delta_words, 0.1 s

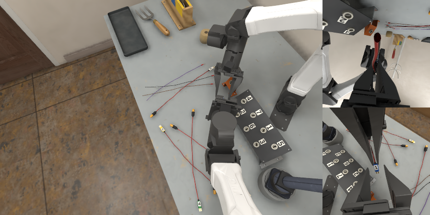R 155 613 340, -22 76 -61, -96 -6 27, 40. L 148 614 316, 26 18 95, -96 -3 27, 10. Camera 746, -8 89 44, 100 9 0

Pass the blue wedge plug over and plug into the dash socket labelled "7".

R right 1 L close 5
